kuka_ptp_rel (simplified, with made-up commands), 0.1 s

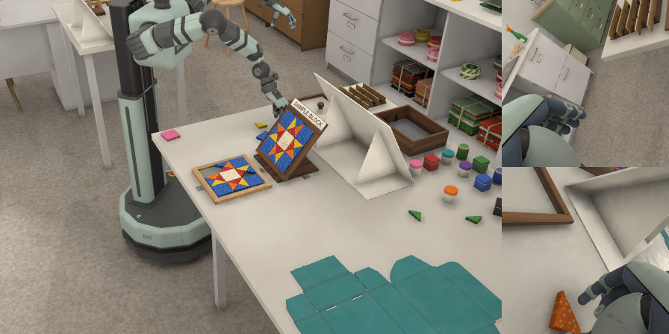R joints 116 -3 34 86 48 5 22, 590 -102 877, 0 0 -100, 91 -42 0, 21, tips 13 16 105, 13 63 105, 5 37 62, -8 34 55. L joints 164 77 38 118 77 5 -45, 442 400 1050, -1 1 -100, -99 -17 1, 81, tips 13 10 103, 18 -89 104, 3 -89 105, -11 -90 102. Torso joints 723. Base. Camera 1079 -1881 1929, -27 77 -57, 94 33 0

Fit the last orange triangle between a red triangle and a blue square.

R: PTP_REL {A1 -0.57, A2 -0.19, A3 -0.18, A4 -0.43, A5 -0.16, A6 0.20, A7 0.01}
R: GRIP(9.9)
R: SET_index({index_x 0.0, index_y -3.6, index_z 0.0})
L: PTP_REL {A1 -0.04, A2 -0.04, A3 -0.01, A4 -0.03, A5 -0.05, A6 0.00, A7 0.00}
